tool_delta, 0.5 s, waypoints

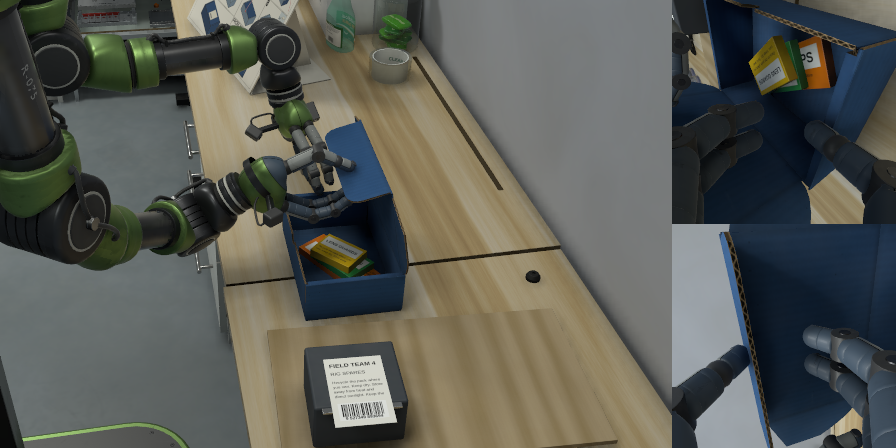R 34 744 1102, 98 10 19, -10 100 -2, 38, tips 0 -33 146, 12 22 147, -12 22 147. L 0 819 1218, 40 62 -67, -12 76 64, 30, tips 0 24 145, 12 -23 147, -12 -23 146. Base. Camera 922, 2 60 80, 100 -3 0

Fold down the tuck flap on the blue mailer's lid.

R499533521499500500489t500512498i500500500m500500500 L501504503500500500514t500515503i500500500m500499500
